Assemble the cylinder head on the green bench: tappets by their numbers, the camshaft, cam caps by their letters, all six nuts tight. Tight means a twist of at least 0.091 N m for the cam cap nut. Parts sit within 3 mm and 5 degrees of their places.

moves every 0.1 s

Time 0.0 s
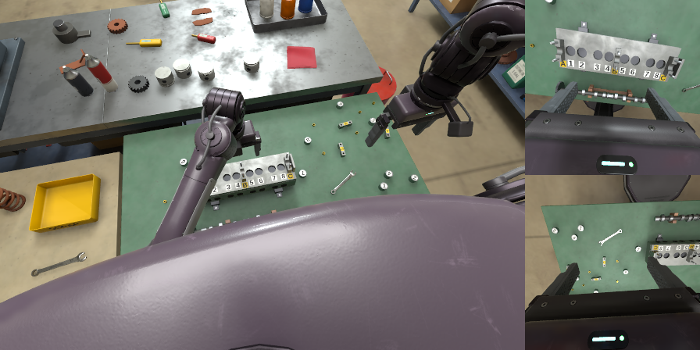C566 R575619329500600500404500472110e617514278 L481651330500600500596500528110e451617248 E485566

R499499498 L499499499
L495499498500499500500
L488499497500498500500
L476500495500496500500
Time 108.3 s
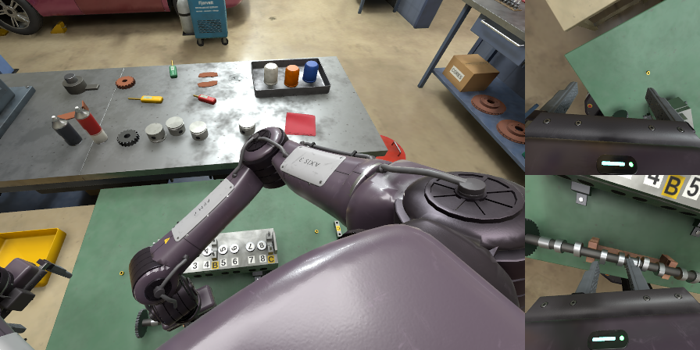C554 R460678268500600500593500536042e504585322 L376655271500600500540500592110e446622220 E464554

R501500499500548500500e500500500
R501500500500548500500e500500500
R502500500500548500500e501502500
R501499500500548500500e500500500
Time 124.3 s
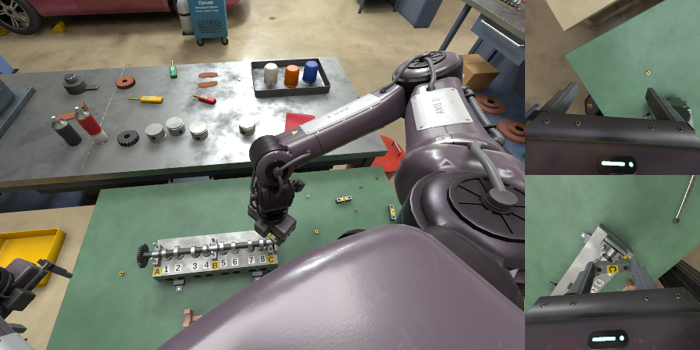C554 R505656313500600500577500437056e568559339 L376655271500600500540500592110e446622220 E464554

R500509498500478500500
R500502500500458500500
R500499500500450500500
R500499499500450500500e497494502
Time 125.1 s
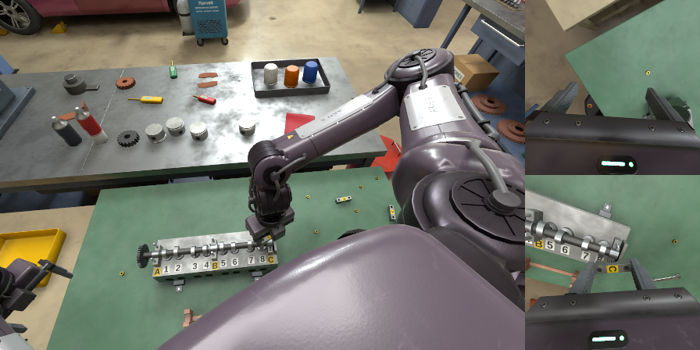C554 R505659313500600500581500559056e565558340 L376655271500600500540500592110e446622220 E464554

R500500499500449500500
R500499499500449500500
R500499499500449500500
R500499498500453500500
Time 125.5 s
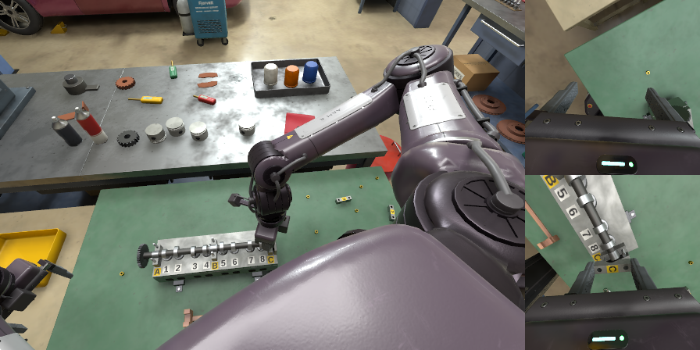C554 R504659313500600500514500599056e565557340 L376655271500600500540500592110e446622220 E464554

R501499498500471500500
R501499499500490500500
hold
R500499499500500500500
R500500499
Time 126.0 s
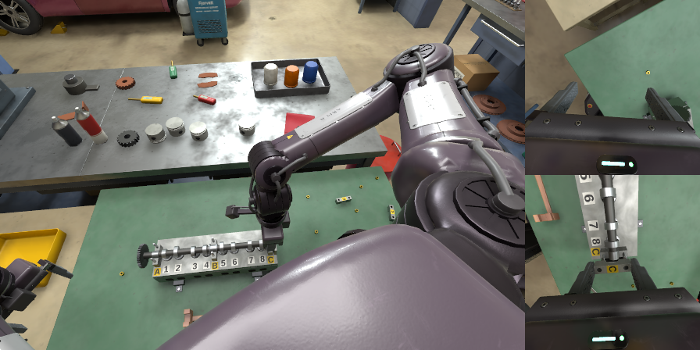C554 R505659313500600500488500599056e564557340 L376655271500600500540500592110e446622220 E464554

R500502500
R501504501
R501506501
R500507500e497500502
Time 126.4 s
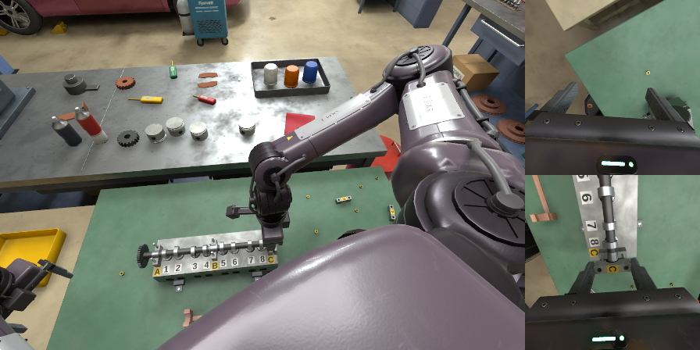C554 R505661313500600500488500599056e565558340 L376655271500600500540500592110e446622220 E464554

R500507499
R500505499
hold
hold
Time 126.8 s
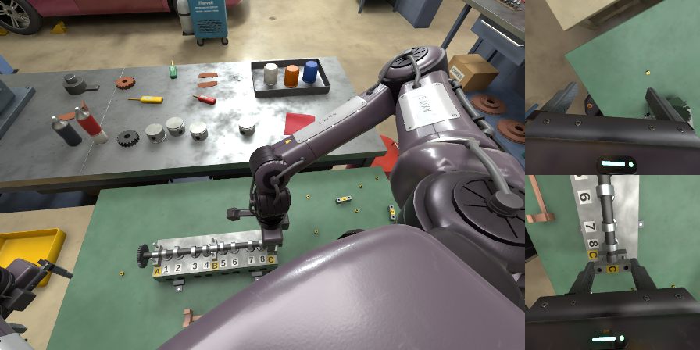C554 R505663313500600500488500599056e563558341 L376655271500600500540500592110e446622220 E464554

hold
R500500499
R500501499
R500505499
R501510499
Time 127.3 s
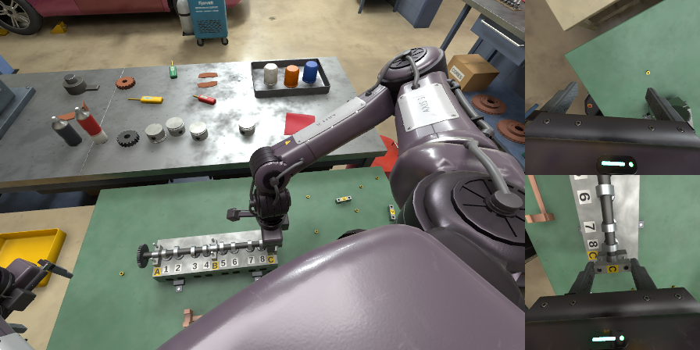C554 R505664313500600500488500599056e563559341 L376655271500600500540500592110e446622220 E464554

R501512499
R500510499
R500505499
R500501499
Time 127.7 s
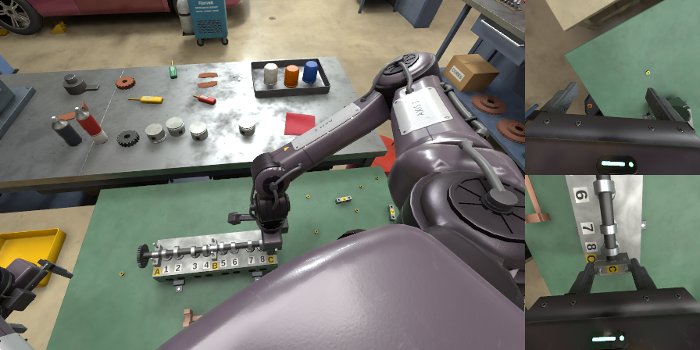C554 R505669313500600500488500599056e562561341 L376655271500600500540500592110e446622220 E464554

hold
hold
R500501499500500500513
hold
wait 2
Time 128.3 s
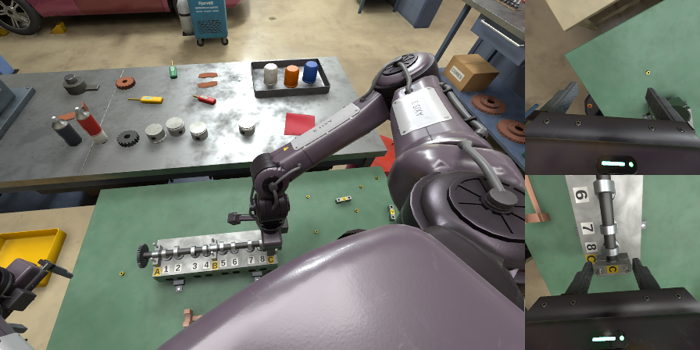C554 R505669313500600500488500599063e562561341 L376655271500600500540500592110e446622220 E464554

hold
hold
R501494499
R502487499
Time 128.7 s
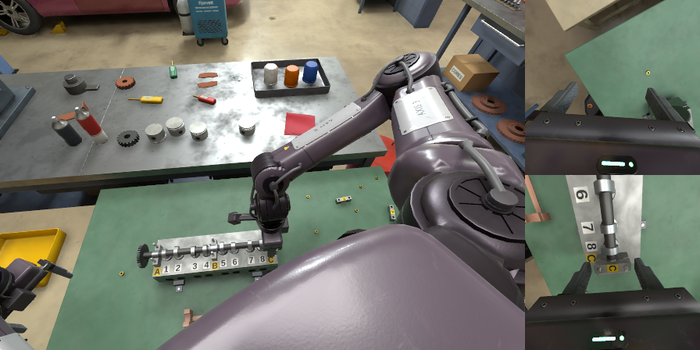C554 R505668313500600500488500599069e562561341 L376655271500600500540500592110e446622220 E464554

R506479503500504501500
R515472510500509500500
R523474515500513500500
R528483518500516500500
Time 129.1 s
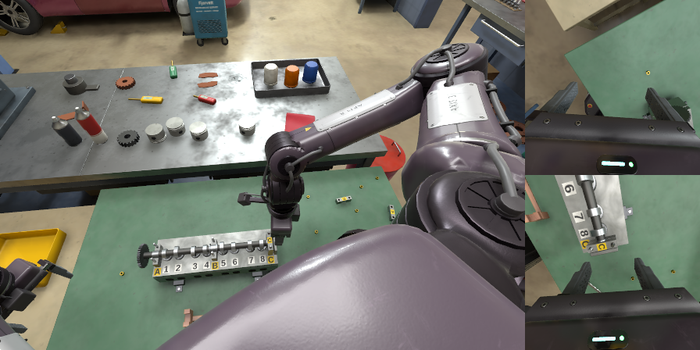C554 R512657319500600500504500600069e574555337 L376655271500600500540500592110e446622220 E464554

R531492520500518500500
R531498521500518500500
R531503521500518500500
R531507521500518499500
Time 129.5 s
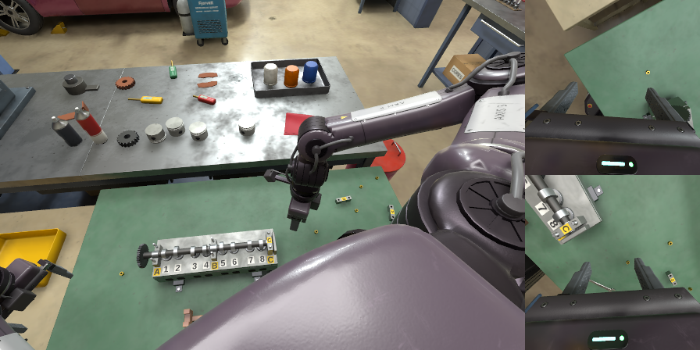C554 R526657329500600500532500595069e590553327 L376655271500600500540500592110e445622220 E464554

R530508520500518499500
R530508520500518500500
R530509520500517500500
R531509520500517500500
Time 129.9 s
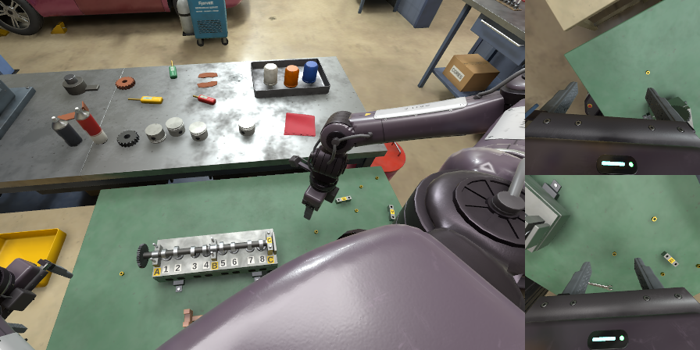C554 R539661339500600499556501583069e598553319 L376655271500600500540500592110e445622220 E464554

R530510521501518500500
R530511520501518500500
R530511520500518500500
R530511521500518500500
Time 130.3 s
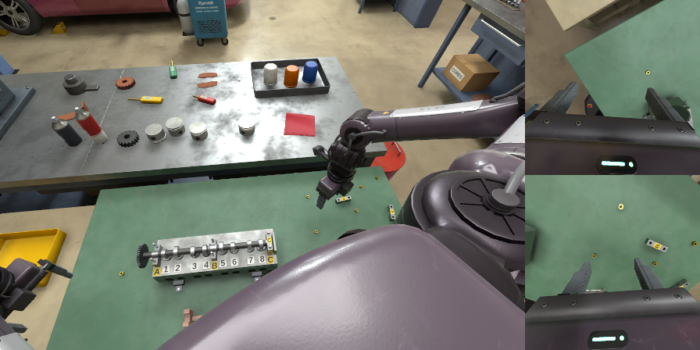C554 R551666347500600499575501566069e602552315 L376655271500600500540500592110e445622220 E464554

R530511521501518500500
R530511520501518499500
R531512520500518499500
R530512520500517500500
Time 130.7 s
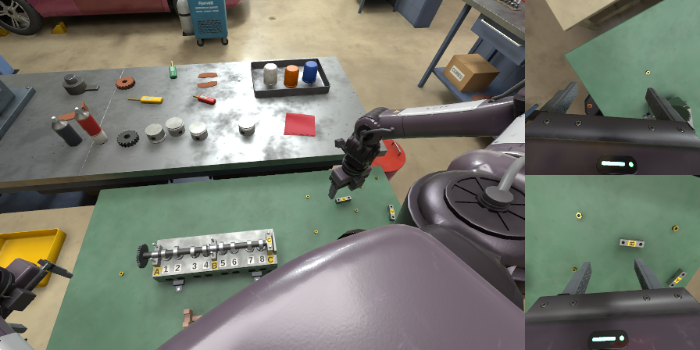C554 R567673359500600499592500539069e602553315 L376655271500600500540500592110e445622220 E464554

R527518518500515500500
R521528514501513500500
R513530508501508500500
R505524503
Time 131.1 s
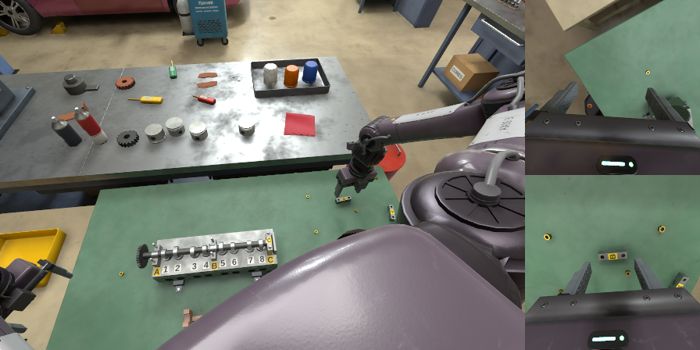C554 R574684364500600500597500524069e597556321 L376655271500600500540500592110e445622220 E464554

R501515499
hold
hold
hold
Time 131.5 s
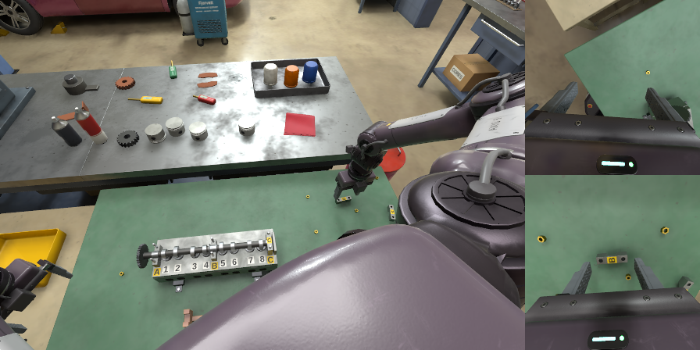C554 R575687364500600500597500524069e595557323 L376655271500600500540500592110e445622220 E464554

R500499499500501500500
hold
hold
R499503499
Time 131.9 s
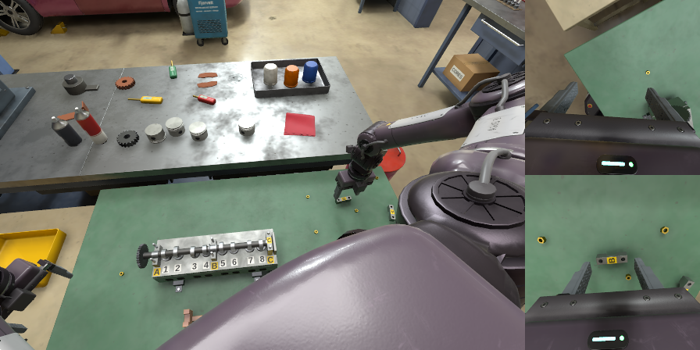C554 R575687364500600500597500523069e594557323 L376655271500600500540500592110e445622220 E464554

R499508498
R500512498
R500514498
R500512498
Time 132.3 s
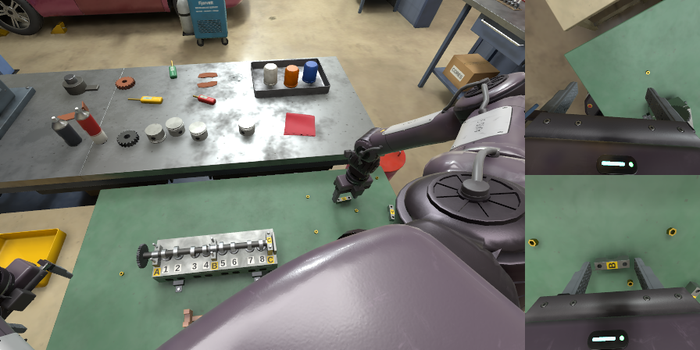C554 R574693364500600500597500523069e591560325 L376655271500600500540500592110e445622220 E464554

R499508499
R500504499
hold
hold
R500498499500499500460
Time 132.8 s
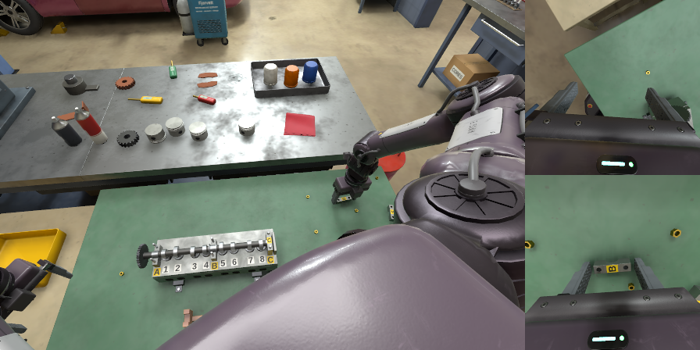C554 R574695364500600500597500523069e590562326 L376655271500600500540500592110e445622220 E464554

R500499499500499500460
R500499499500500500460
R499499499500500500460
R499498499501500500490
